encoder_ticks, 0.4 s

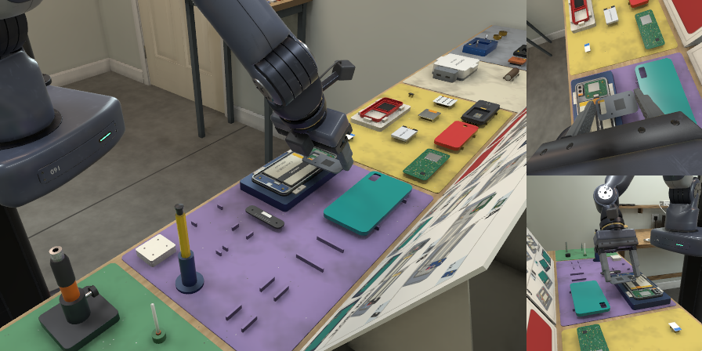R joints -8 53 87 55 39 70, 556 186 59, 15 54 -83, 96 -27 0, 71. Torso joints 545. Base. Camera 713 -456 449, -33 77 -55, 92 38 -1
1958,2652,3037,2677,2493,2840,71,545,0,0,2048

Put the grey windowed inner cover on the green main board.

1866,2640,3098,2782,2403,2830,66,545,0,0,2048
